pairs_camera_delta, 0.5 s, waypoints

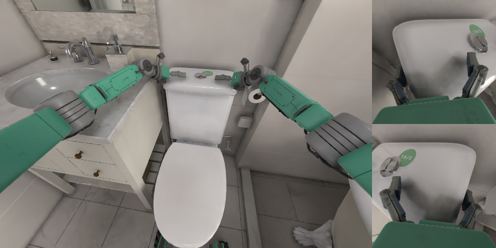R 210 -219 762, -41 -15 90, 87 22 43, 116. L -57 -250 790, 61 -4 79, 79 -3 -61, 116. Base. Camera 1218, 0 -70 -71

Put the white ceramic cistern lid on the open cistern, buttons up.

R: position x=+4 y=+3 z=-41 rotation rx=+0.0 ry=-0.9 rz=+0.3 | L: position x=-13 y=+1 z=-37 rotation rx=-0.2 ry=+1.4 rz=-0.1
